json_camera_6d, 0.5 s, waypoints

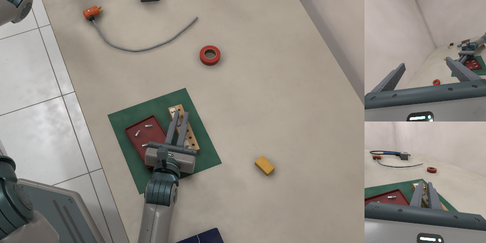R -3 -13 1681, 19 -76 63, 98 18 -9, 15. L -136 -465 1602, 77 60 -23, -63 77 -9, 128. Camera 1514, 1 -47 -88
{"right": {"position": [-0.003, -0.013, 1.681], "rotation": [0.048, -0.630, -0.775, 0.980, 0.181, -0.087], "gripper": 0.015}, "left": {"position": [-0.136, -0.465, 1.602], "rotation": [-0.129, -0.213, -0.968, -0.630, 0.772, -0.085], "gripper": 0.128}}

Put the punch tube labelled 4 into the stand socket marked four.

{"right": {"position": [-0.011, -0.013, 1.662], "rotation": [0.063, -0.763, -0.643, 0.997, 0.076, 0.007], "gripper": 0.015}, "left": {"position": [-0.136, -0.465, 1.602], "rotation": [-0.129, -0.213, -0.969, -0.630, 0.772, -0.086], "gripper": 0.128}}
